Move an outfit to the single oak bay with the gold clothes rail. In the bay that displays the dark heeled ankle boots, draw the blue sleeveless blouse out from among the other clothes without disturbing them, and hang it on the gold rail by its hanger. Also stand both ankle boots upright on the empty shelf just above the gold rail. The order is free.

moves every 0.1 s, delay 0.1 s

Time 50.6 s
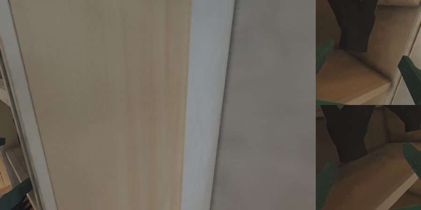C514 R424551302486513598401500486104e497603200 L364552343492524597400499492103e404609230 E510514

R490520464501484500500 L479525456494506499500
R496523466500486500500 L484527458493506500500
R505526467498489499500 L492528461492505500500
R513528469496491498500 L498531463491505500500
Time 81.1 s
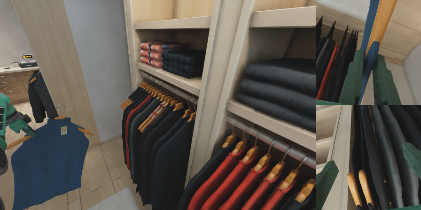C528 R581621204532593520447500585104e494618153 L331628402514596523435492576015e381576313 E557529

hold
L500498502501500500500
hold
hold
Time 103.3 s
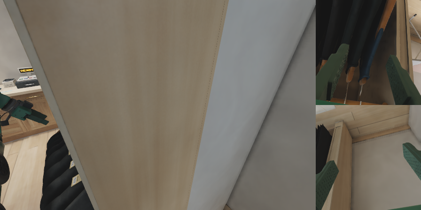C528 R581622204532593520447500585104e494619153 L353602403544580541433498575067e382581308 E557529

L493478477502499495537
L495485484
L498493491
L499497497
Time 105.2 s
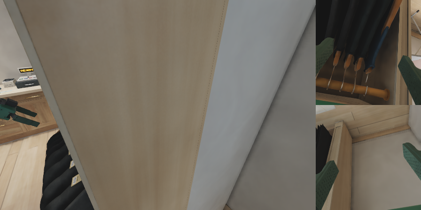C528 R581622204532593520447500585104e494619153 L351595396547577543433500574104e381580304 E557529

hold
hold
hold
hold
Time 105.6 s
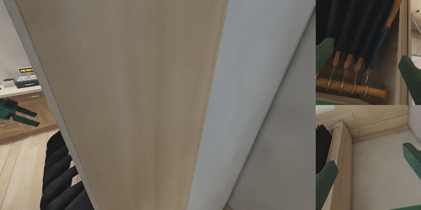C528 R581622204532593520447500585104e494619153 L351595396547577543433500574104e381580304 E557529

done
